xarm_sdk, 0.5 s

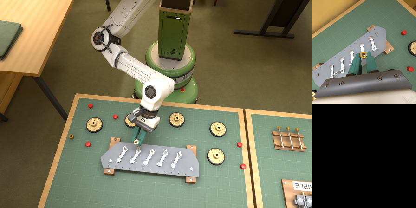R 851 -14 123, 54 -20 -82, -35 -94 0, 19. Base. Camera 1162 107 949, -50 -9 -86, -20 98 1
arm.set_servo_cartesian([851.0, -13.9, 123.4, -179.9, -34.9, -20.7])
arm.set_gripper_position(172)
base.move(0.0, 0.0, 0.0)

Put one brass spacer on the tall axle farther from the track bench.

arm.set_servo_cartesian([857.8, -11.2, 118.6, -179.7, -46.7, -2.9])
arm.set_gripper_position(0)
